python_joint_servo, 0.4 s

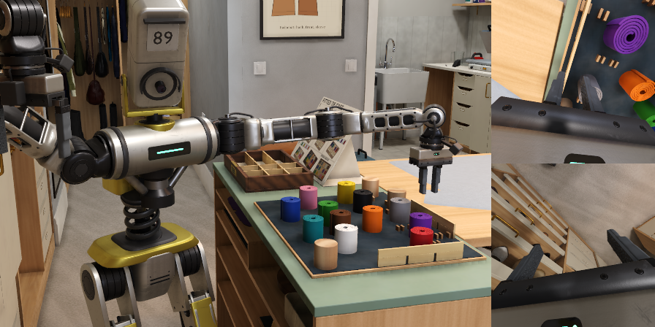R joints 163 50 -139 72 -56 115 -116, 379 -413 390, 0 0 -100, 81 59 0, 110. L joints 94 72 -82 37 -98 98 -54, 384 678 116, 0 -1 -100, -33 -94 0, 28. Torso joints 425. Base. Camera 1350 -712 602, -77 59 -24, 61 79 -1
right.servo_j([2.839, 0.878, -2.428, 1.259, -0.979, 2.014, -2.018])
right.gripper.move(0.110)
left.servo_j([1.635, 1.256, -1.430, 0.653, -1.713, 1.710, -0.946])
left.gripper.move(0.028)
torso.move(0.425)
base.move(0.000, 0.000, 0.000)

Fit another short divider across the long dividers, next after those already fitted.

left.servo_j([1.620, 1.176, -1.433, 0.530, -1.713, 1.681, -1.053])
